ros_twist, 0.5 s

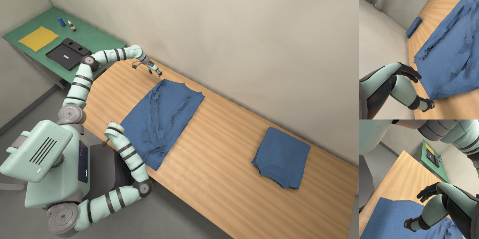R 257 169 167, -1 0 -100, -36 93 1, 54, tips 12 6 104, 17 73 105, 3 72 105. L 555 570 136, 10 8 -99, -82 57 -4, 53, tips 13 -6 104, 17 -72 105, 3 -73 106. Base. Camera 532 -246 1048, 11 42 -90, 97 -23 1

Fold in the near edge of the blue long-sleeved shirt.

right_twist: {linear: {x: -0.068, y: 0.042, z: -0.102}, angular: {x: 0.02, y: -0.01, z: 0.44}}
right_gripper: {position: 0.054}
right_thumb: {thumb_x: 0.000, thumb_y: 0.000, thumb_z: 0.000}
right_index: {index_x: 0.000, index_y: 0.000, index_z: 0.000}
right_middle: {middle_x: 0.000, middle_y: 0.000, middle_z: 0.000}
left_twist: {linear: {x: 0.038, y: 0.006, z: -0.077}, angular: {x: 0.11, y: -0.11, z: -0.27}}
left_gripper: {position: 0.054}
left_thumb: {thumb_x: 0.000, thumb_y: 0.000, thumb_z: 0.000}
left_index: {index_x: 0.000, index_y: 0.000, index_z: 0.000}
left_middle: {middle_x: 0.000, middle_y: 0.000, middle_z: 0.000}
cmd_vel: {linear: {x: 0.000, y: 0.000}, angular: {z: 0.000}}
